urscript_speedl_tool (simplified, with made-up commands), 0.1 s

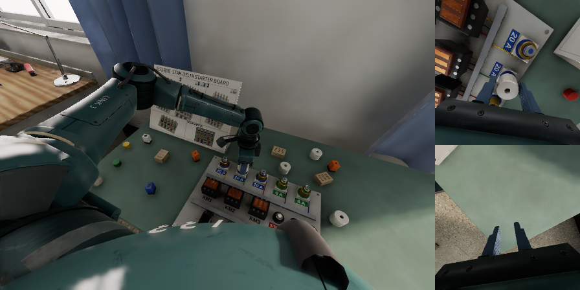R 521 378 -24, -1 100 0, 71 0 71, 29. L 96 491 354, 1 100 0, 16 0 99, 48. Base. Head 25 47. Camera 548, 0 73 68, 100 0 0

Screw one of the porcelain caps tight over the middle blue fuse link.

right: speedl(in_tool([0.000, 0.000, 0.000, 0.00, 0.00, 0.00]), a=5)
right: rq_move(189)
left: speedl(in_tool([0.006, -0.001, -0.003, 0.02, 0.00, -2.14]), a=5)
left: rq_move(144)
set_base([0.000, 0.000, 0.00])
set_head([0.00, 0.00])
